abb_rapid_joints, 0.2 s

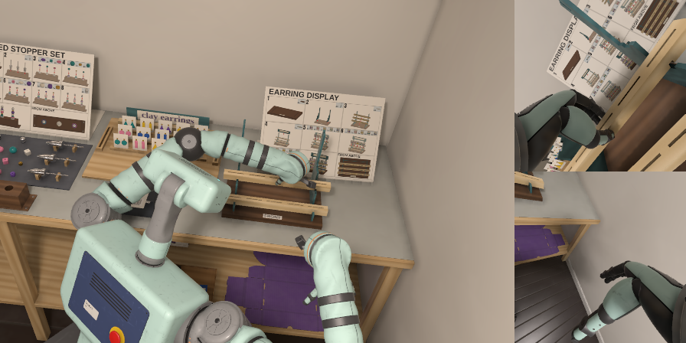R joints 134 121 -60 132 -126 147 -166, 358 -351 195, -23 13 -96, 84 -48 -26, 81, tips 13 -10 103, 18 89 104, 3 90 105. L joints 144 24 -108 62 126 -118 134, 677 31 115, 1 26 -97, -78 -60 -17, 18, tips 13 -25 104, 18 -55 106, 4 -55 105. Torso joints 61. Base. Camera -275 -558 1089, 62 44 -65, 65 -75 11
T_ROB_R: MoveAbsJ [133.9,120.5,-59.7,131.6,-125.6,147.4,-166.5], vmax, fine, tool0;
T_ROB_R: g_MoveTo 80.6;
T_ROB_R: Set_thumb [12.6,-10.4,103.3];
T_ROB_R: Set_index [17.8,89.0,104.3];
T_ROB_R: Set_middle [3.4,89.6,105.3];
T_ROB_L: MoveAbsJ [144.3,24.1,-108.2,62.1,126.3,-117.7,133.7], vmax, fine, tool0;
T_ROB_L: g_MoveTo 17.8;
T_ROB_L: Set_thumb [12.6,-24.5,104.3];
T_ROB_L: Set_index [17.9,-54.5,105.6];
T_ROB_L: Set_middle [3.5,-55.2,105.2];
Set_torso [60.8];
Set_base [0.0,0.0,0.0];

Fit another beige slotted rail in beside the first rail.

T_ROB_L: MoveAbsJ [144.1,24.2,-108.2,62.5,126.2,-117.5,134.0], vmax, fine, tool0;
T_ROB_L: g_MoveTo 2.8;
T_ROB_L: Set_thumb [13.3,-34.0,101.9];
T_ROB_L: Set_index [17.6,-47.9,103.9];
T_ROB_L: Set_middle [3.6,-51.7,104.1];
Set_base [-0.1,0.0,0.0];
